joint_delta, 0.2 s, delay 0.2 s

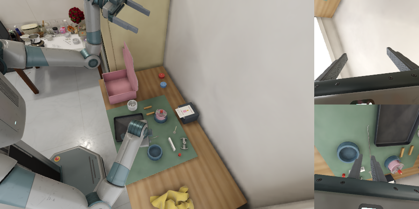R joints 39 31 -41 104 -135 92 -117, 646 -178 118, 29 18 -94, 26 93 26, 26. L joints 60 11 6 109 52 -99 162, 732 183 609, 73 -63 -26, 68 72 15, 128. Torso joints 824. Base. Camera 488 -554 989, 27 54 -80, 92 -38 6

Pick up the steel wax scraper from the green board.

R540440383405383463394500 L500500500500501500500500 B500500500
